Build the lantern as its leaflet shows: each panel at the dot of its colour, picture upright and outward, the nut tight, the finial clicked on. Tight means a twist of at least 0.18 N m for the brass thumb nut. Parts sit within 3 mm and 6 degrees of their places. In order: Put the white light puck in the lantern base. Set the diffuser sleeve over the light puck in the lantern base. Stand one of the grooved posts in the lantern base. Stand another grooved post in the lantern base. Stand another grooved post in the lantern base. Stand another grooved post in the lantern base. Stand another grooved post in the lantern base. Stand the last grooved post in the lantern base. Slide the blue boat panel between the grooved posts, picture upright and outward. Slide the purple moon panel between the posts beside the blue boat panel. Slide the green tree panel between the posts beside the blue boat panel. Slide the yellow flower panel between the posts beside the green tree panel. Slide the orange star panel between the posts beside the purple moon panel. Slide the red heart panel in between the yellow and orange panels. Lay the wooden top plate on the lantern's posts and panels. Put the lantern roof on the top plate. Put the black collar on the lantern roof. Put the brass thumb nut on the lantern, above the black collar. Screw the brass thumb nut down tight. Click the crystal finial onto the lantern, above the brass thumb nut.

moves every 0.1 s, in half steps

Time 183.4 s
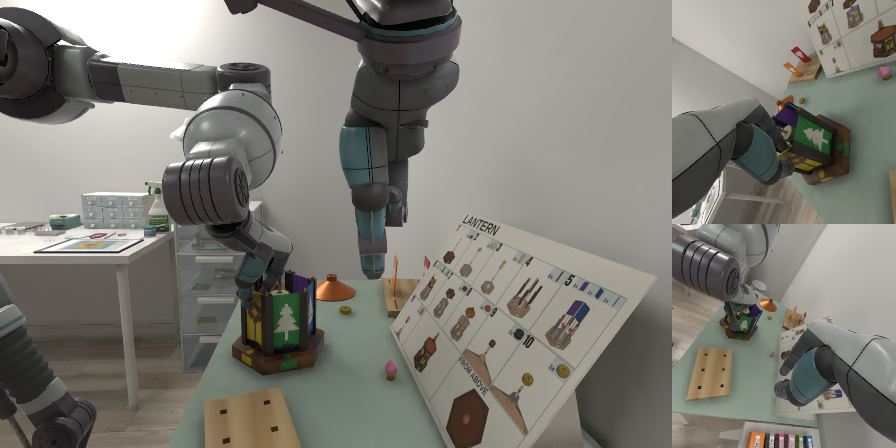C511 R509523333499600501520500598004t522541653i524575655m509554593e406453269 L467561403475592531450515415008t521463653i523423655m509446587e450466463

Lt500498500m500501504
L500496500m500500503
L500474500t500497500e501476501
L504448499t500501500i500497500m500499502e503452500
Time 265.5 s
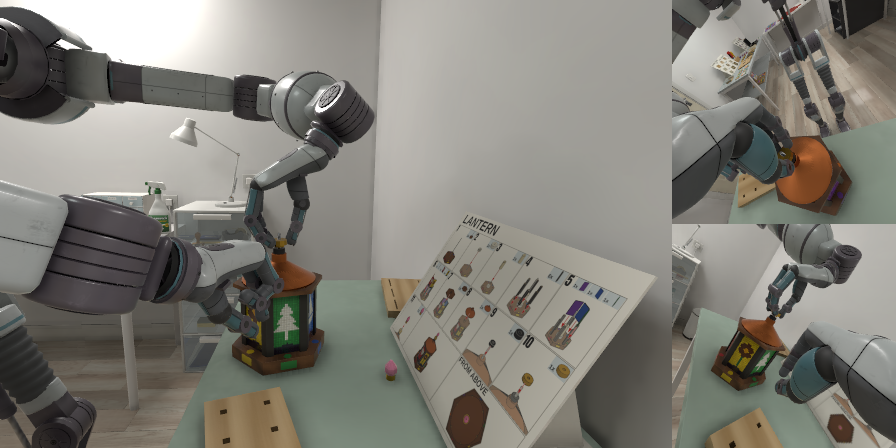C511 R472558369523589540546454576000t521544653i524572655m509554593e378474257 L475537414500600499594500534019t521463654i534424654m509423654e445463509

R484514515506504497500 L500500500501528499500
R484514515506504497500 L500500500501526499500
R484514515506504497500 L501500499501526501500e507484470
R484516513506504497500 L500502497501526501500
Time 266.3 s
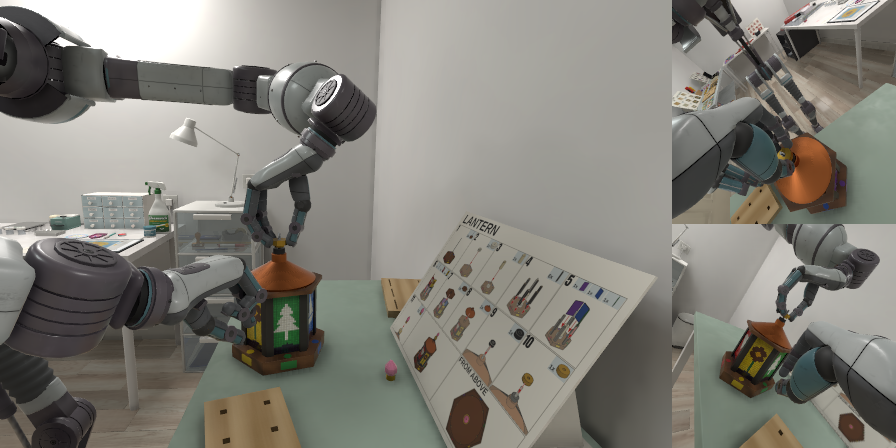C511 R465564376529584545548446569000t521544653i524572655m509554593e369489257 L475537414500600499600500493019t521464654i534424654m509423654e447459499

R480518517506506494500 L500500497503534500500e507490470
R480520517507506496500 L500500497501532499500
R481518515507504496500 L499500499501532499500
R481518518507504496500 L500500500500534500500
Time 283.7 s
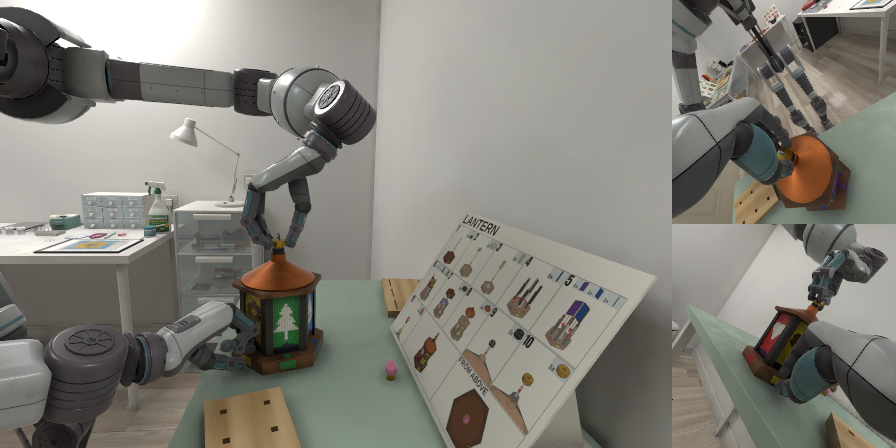C511 R461586396542575552549434557000t521544653i524572655m509554593e348534278 L475538414500600498600500500019t521463653i533423654m509423653e447459502

L499500499507596499500
L500500500506558500500
L500500500504522499500
R501508501
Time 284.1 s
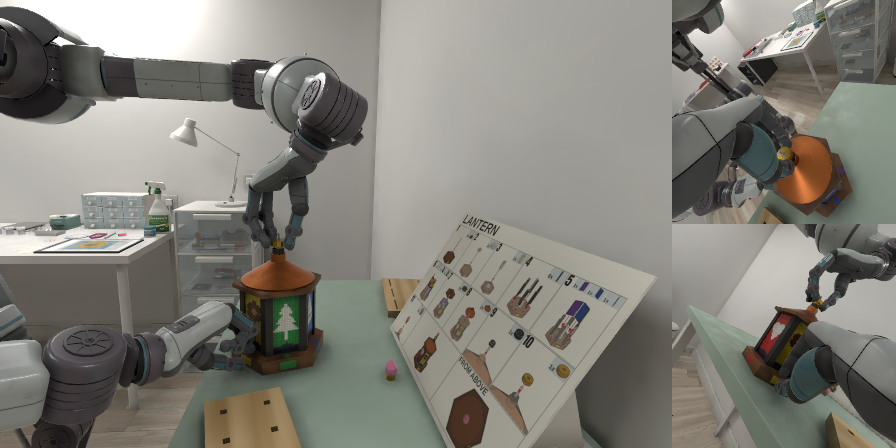C511 R460586396542575552549433557000t521544653i524572656m509554593e348534278 L475538414499600499590500456019t522463653i533423654m509423653e449457492

Ri500496498
Lt501488497i499505498m500503499
Lt500497500i500502500m500501500
Lt500501500i500499500m500499500
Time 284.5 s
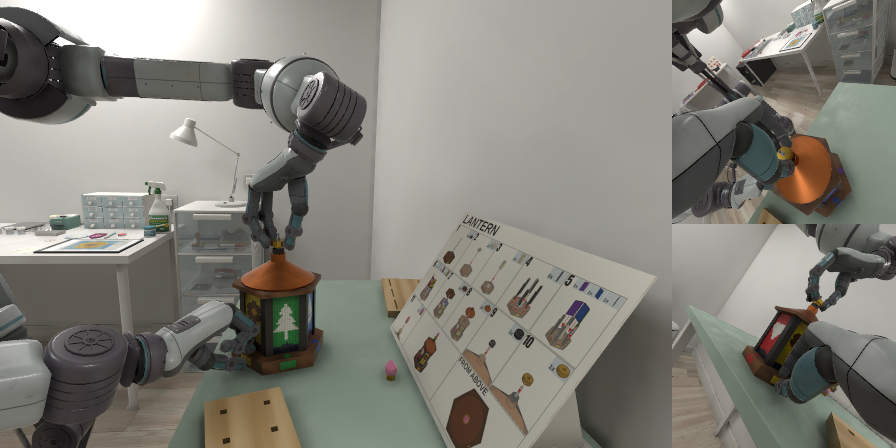C511 R460586396542575552549433557000t521544653i524572655m509554593e348534278 L475538414499600499590500456020t522464653i534423654m509423654e449456492

hold
Lt500500499i500499500m500499500
Lt500500499i500499500m500499500
Lt500502500i500497500m500497500
Lt500502500
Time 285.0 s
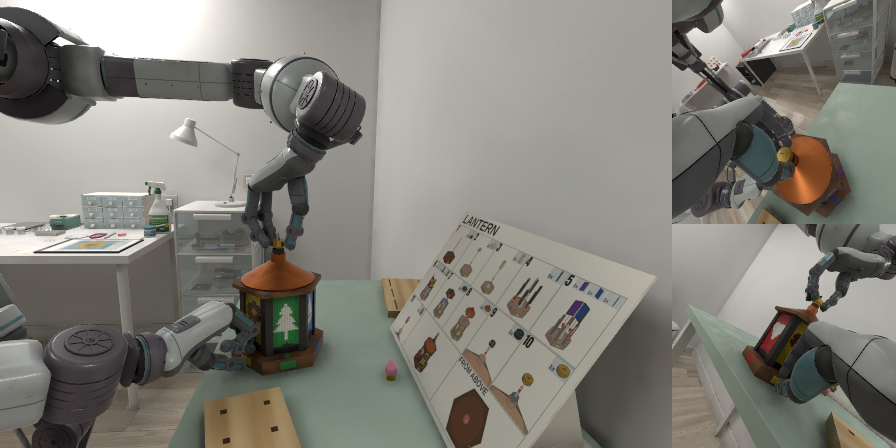C511 R460586396542575552549433557000t521544653i524573655m509554593e348534278 L475538414500600500590500456025t522466653i534421655m509421653e449456492

hold
Li500498500m500499500
L501502501500490500500m500498501e499496504
L501502501500454500500e494502528
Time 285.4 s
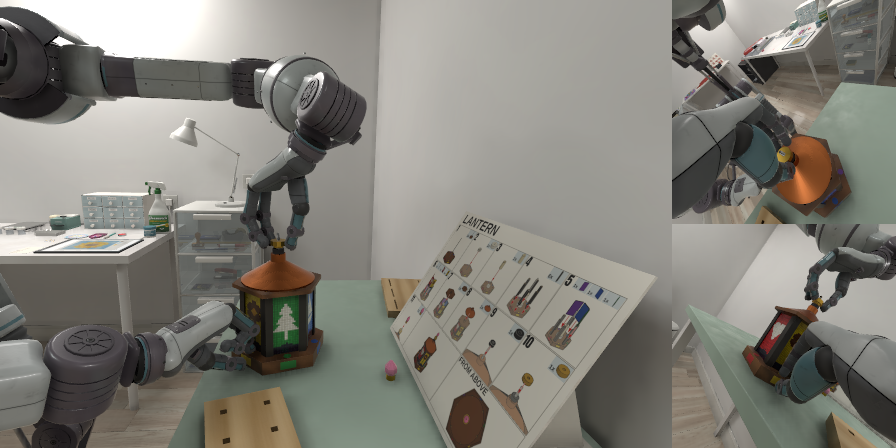C511 R460586396542575552549433557000t521544653i524572655m509554593e348534278 L475538414500600500592500462029t522467653i534418655m509418654e449456492

L500500503500416500500
L500502503499398501500e482518582
L501502504497394500500m500499500e477510593
L500500503497394500500e468504602
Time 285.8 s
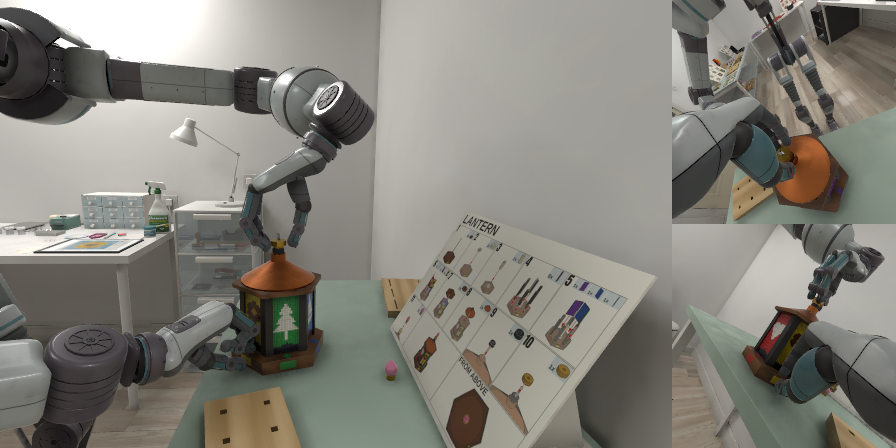C511 R460586396542575552549434557000t521544653i524573655m509554593e348534278 L475539414501600501597499523030t522467653i534417655m509417654e446458506

L499500501496394501500e461500606
L499500501494394500500
L499502501494396500500e455482600
L499500501494402500500
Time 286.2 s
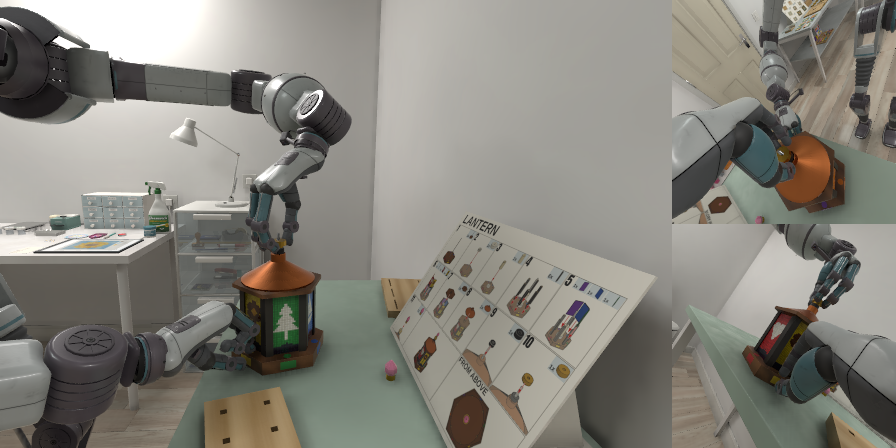C511 R460586396542575552549434557000t521544653i524572655m509554593e348534278 L474539414500600502554498584030t522467653i534417655m509417654e439456526

L500498500496408499500e463448565
L499500499496422499500
L499498499496438499500e481434521
Ri500497499 L497502500497448500500
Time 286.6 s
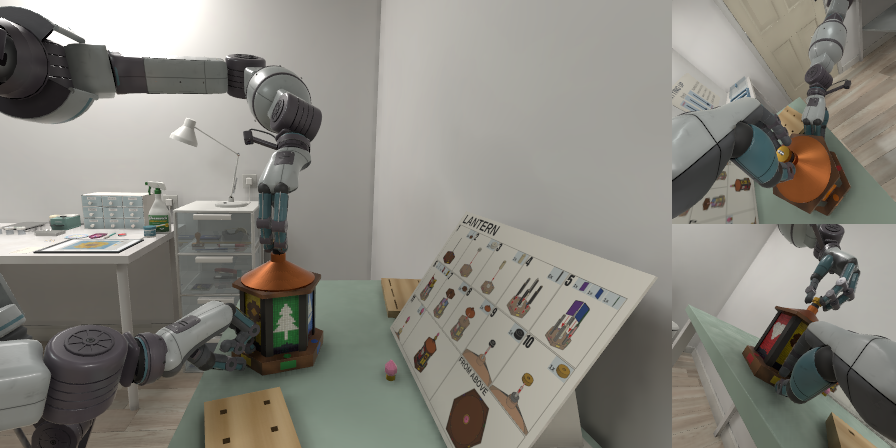C511 R460586396542575552549433557000t521544653i524573655m509554593e348534278 L474539414500600501495499600030t522467653i534417655m509417654e433444535

L500500500499450499500e493408487
L501500499499454499500
L499500499499460499500
L497500500499464499500e497448477
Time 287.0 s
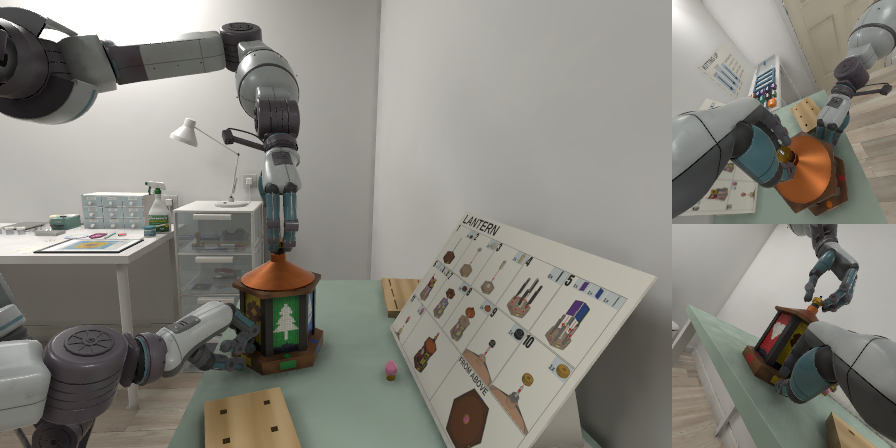C511 R460586396542575552549433557000t521544653i524573655m509554593e348534278 L474539414500600500464500593030t522467653i534417655m509417654e432425529

Ri500496500 L497500500500466500500e496500507
L500502500500464500500
L503500500499464499500
L503500500499454499500
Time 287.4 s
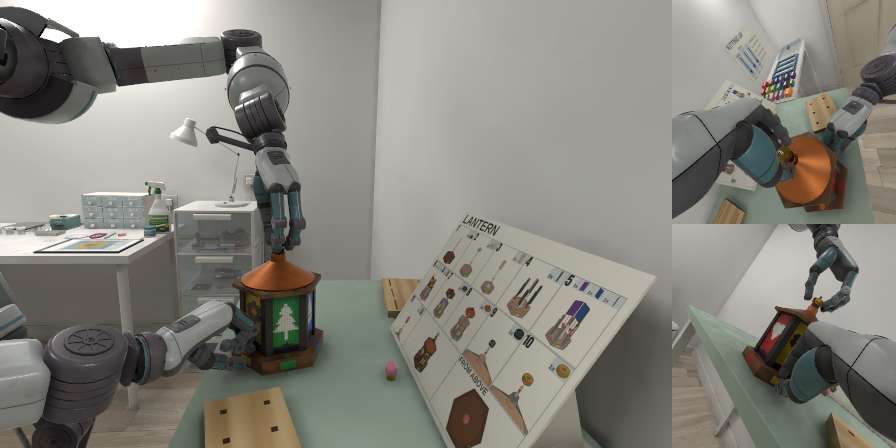C511 R460586396542575552549434557000t521544653i524572656m509554593e348534278 L474539414500600500441500581030t522467653i534417655m509417654e432428532

Ri500497499 L501500499500440500500
L501500499500428500500e511558500
L501500499501414499500
Ri500497498 L500500497501402499500e536540448
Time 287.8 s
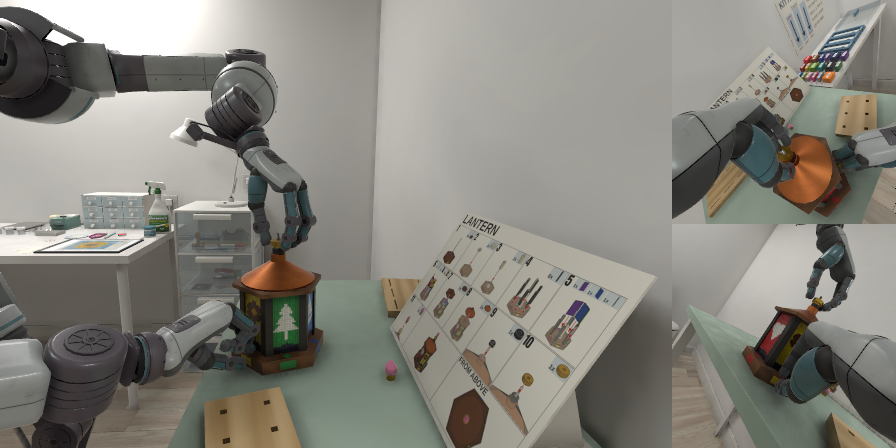C511 R460586396542575551549434557000t521544653i524572655m509554593e348534278 L474538414499600500407499537030t522467653i534417655m509417654e434441533

L499502496501396499500e545530423
L500502497501396499500e548524406
L500502497503396500500
L499504499504398501500e542534400
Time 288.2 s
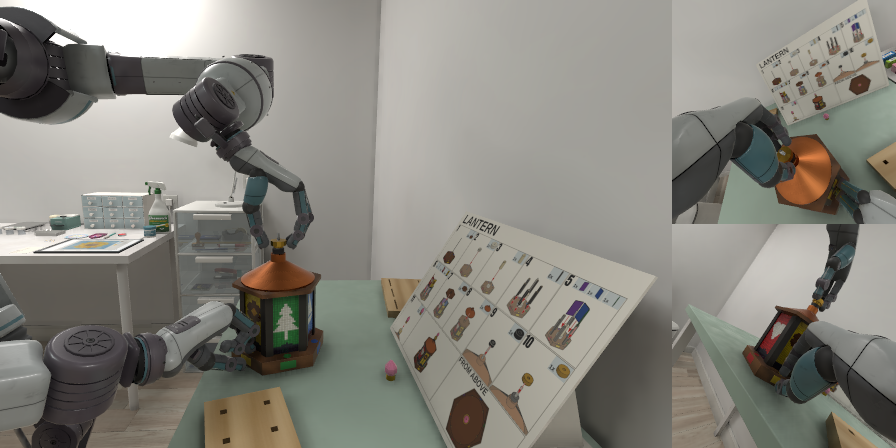C511 R460586396542575551549434557000t521544653i524573655m509554593e348534278 L474538414500600498407499463030t522467653i534417655m509417654e442448517

L499502499506428500500t500498500i500503500m500503500
Lt500496500i500505500m500505500
Ri500495500 L497502500504494501500i500505500
Lt500497500i500505500m500505500
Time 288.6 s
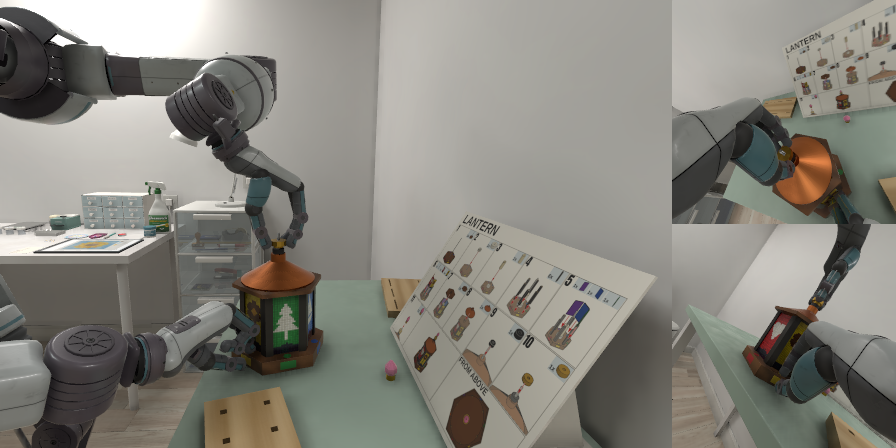C511 R460586396542575552549434557000t521544653i524573655m509554593e348534278 L474538414500600500418500443023t522464653i534421655m509421654e445451508

Lt499502500i500500499m500505500
Li500500499m500502500
Lt500495499i499504499m500501499
Lt501488498i499508499m500504498
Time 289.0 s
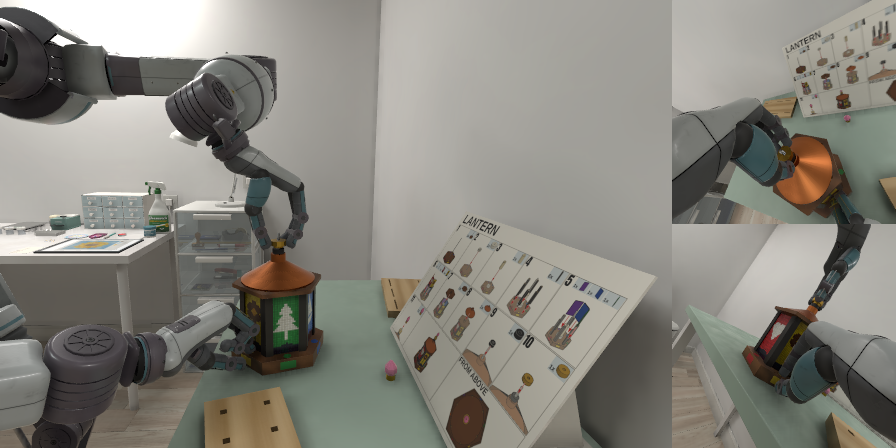C511 R460586396542575552549433557000t521544653i524572655m509554593e348534278 L474538414500600500418500443021t522464653i534421655m509423655e446451507

Lt501484496i498510498m500507497
Ri500496498
L500502500500516500500t501486496i498511497m500508497
L500502500500554500500e483478548
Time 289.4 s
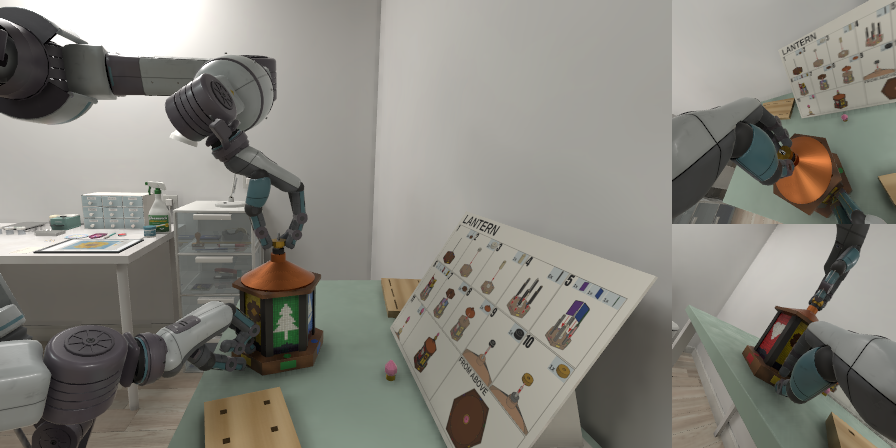C511 R461586396542575552549433557000t521544653i524573655m509554593e348534278 L474539414500600501413500450019t521462653i534422655m509423654e445450508

L501502501500588500500i499511497
L499502501499604501500m499508497e460468596
L499502501499608501500
L499502501499608501500e451472590
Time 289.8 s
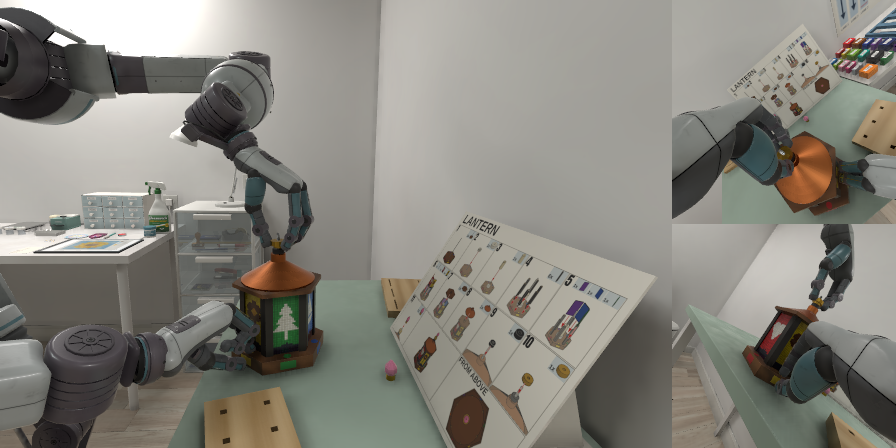C511 R460586396542575552549434557000t521544653i524573655m509554593e348534278 L474539414500600502402500522019t521462653i534423655m509423654e438444525

L499502501497602500500
L499502501497590500500e468460545
L499502501497580503500
L499502501497568503500
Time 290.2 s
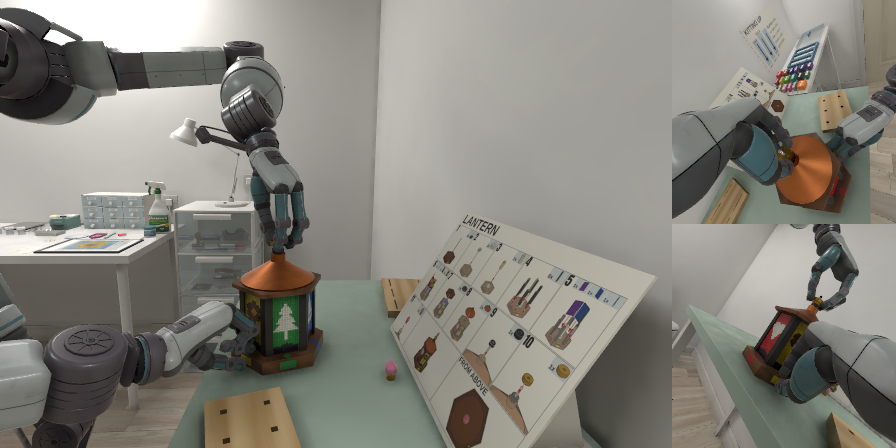C511 R460586396542575552549434557000t521544653i524573655m509554593e348534278 L474539414501600501434500575019t520462652i534423655m508423654e432435534

L499502501497552503500
L499502501499540501500e500442472
L499502501500536503500
L500502500501536501500t504486496e503484486
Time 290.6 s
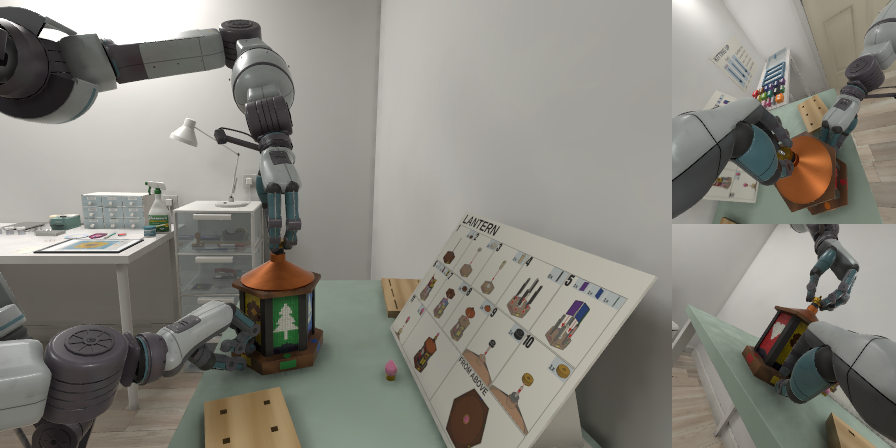C511 R461586396542575552549433557000t521544653i524572655m509554593e348534278 L474539414500600500459500591019t520462652i534423655m508423654e432423529

Ri500496500 L500502500500536500500e501546521
L499502501499540501500e500602545
L500502503500548503500e500622542
L499502501500552503500
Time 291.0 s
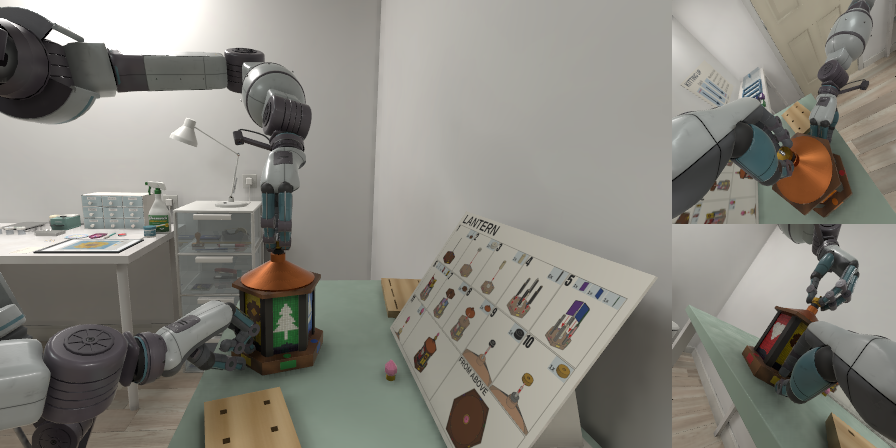C511 R460586396542575551549434557000t521544653i524572655m509554593e348534278 L475539414500600500490500599019t521463653i534423655m508424654e432439535

L499502501500554500500
Ri500497498 L500502500500562500500
Ri501497498 L500502500501576501500e526562463
L501502501503588503500
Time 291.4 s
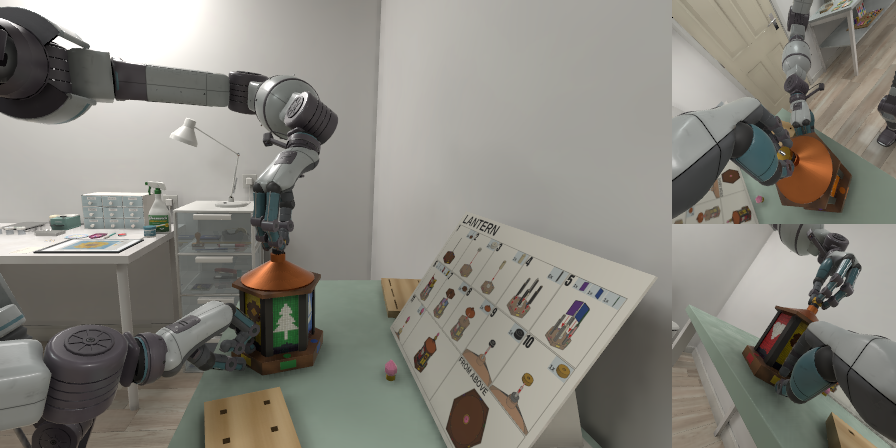C511 R460586396542575551549434557000t521544653i524573655m509554593e348534278 L475539414501600499538500592019t521463653i534423655m508424654e435455533

L500502500504596501500e540534421
L500500500503602500500e543518407
L500502500503604500500
L501502501504606501500e539500394
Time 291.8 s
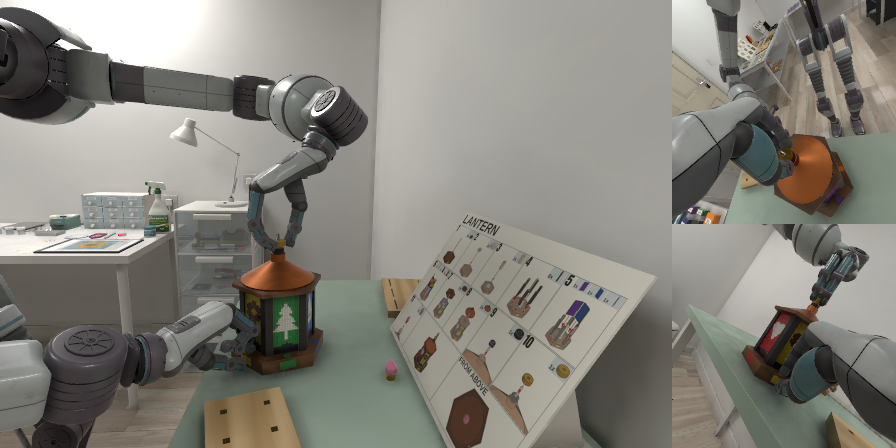C511 R461586396542575552549434557000t521544653i524573655m509554593e348534278 L475539414500600498590501543019t521463653i534424655m508424654e443462516

Ri500495499 L501500501506606500500t503484496m500506498e535476393
L501500501506606497500e529466398
L501500501506604497500e521470410
L501500501504588499500
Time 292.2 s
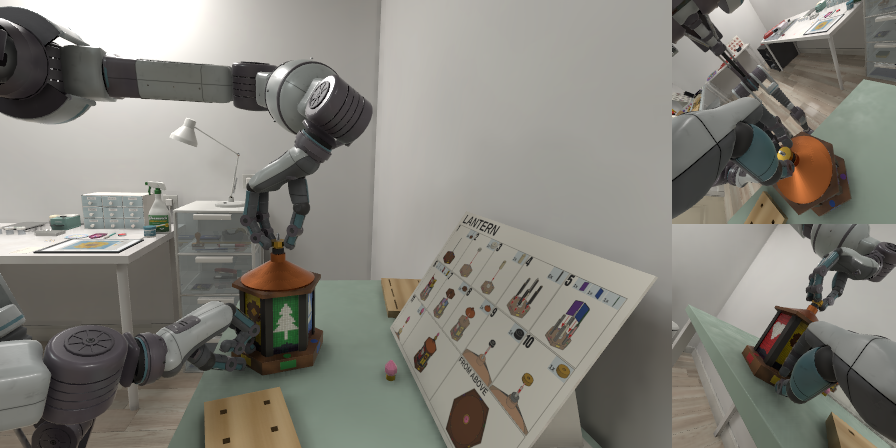C511 R460586396542575552549433557000t521544653i524573655m509554593e348534278 L474539414499600498595500469019t522464653i534424655m508425654e448457497

Ri500495499 L501500501504550499500
hold
hold
hold
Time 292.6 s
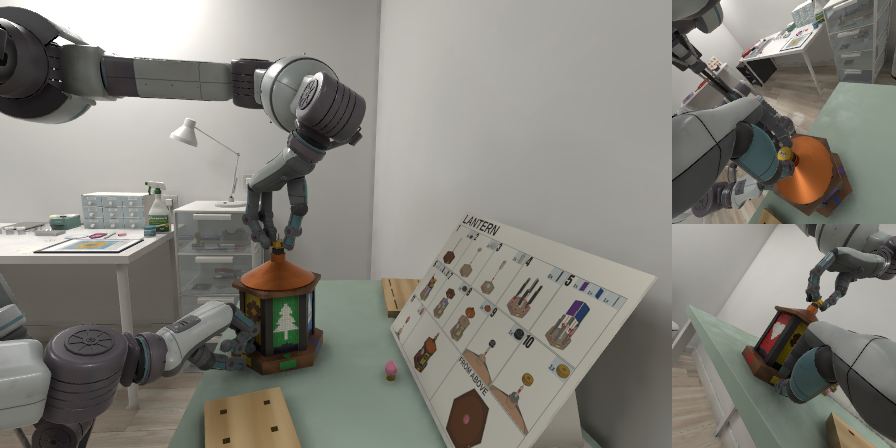C511 R460586396542575552549434557000t521544653i524572655m509554593e348534278 L474539414499600499590500456019t522464653i534424655m508425654e449456492

Lt501490498i499505499m500503499
Lt500498500i500501500m500501500
Lt500501500i500499500m500499500
hold
Li500499500m500499500
Lt501500500i500499500m500499500
Lt501504500i500496500m500496500
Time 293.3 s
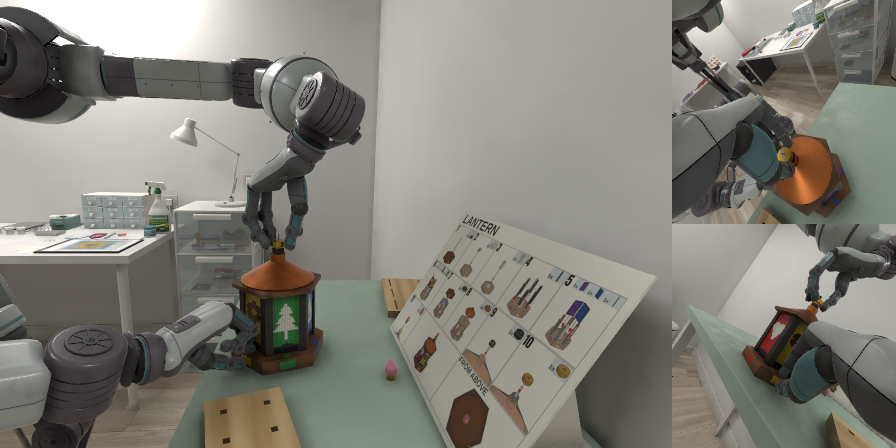C511 R460586396542575552549433557000t521544653i524572655m509554593e348534278 L474538414500600500590500457023t522466653i534422655m508423655e449456492

Lm500495500
hold
Lt499499500i500497500m500497500
L503502500500486500500t499498500e500498506
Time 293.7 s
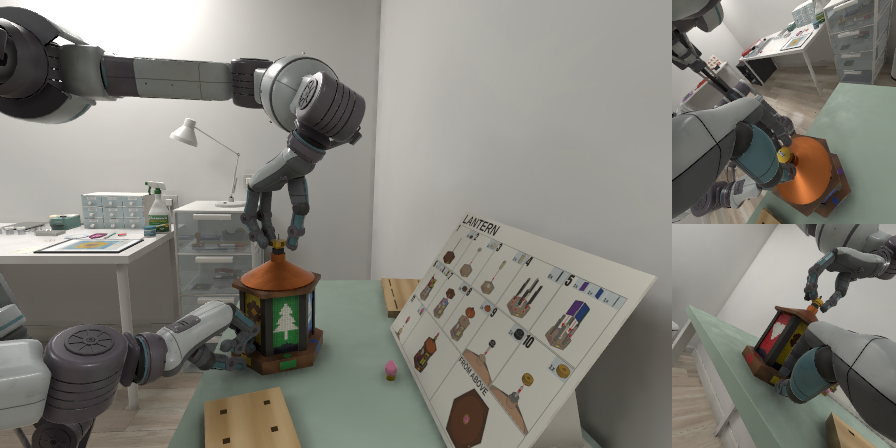C511 R460586396542575552549434557000t521544653i524572655m509554593e348534278 L475539414500600500590500457031t522469653i534418655m508418655e449456492

L501502501500446500500i499499500
L503502503500410500500e488514562
L501502504497396500500
L500498503497394500500e474508593
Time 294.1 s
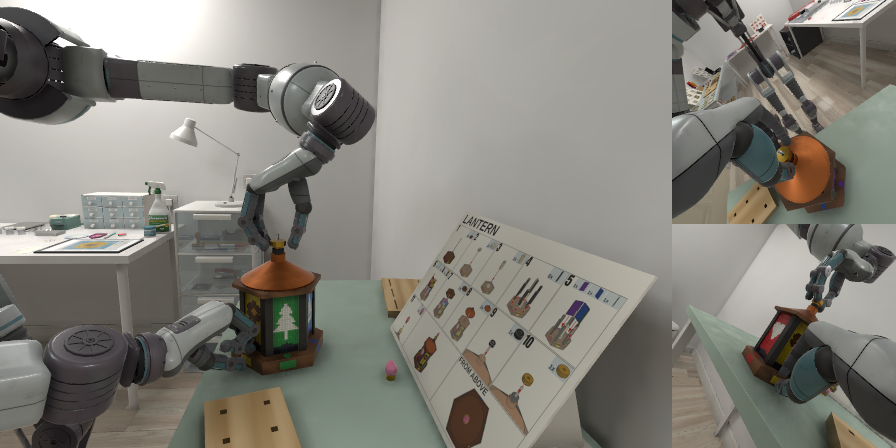C511 R460586396542575552549433557000t521544653i524573655m509554593e348534278 L475539414501600501600499499030t521468653i533417655m508417655e447458502

L499500501496394501500e467502603
L500498500496394501500
L499502501496394501500e458492603
L499500501494398500500
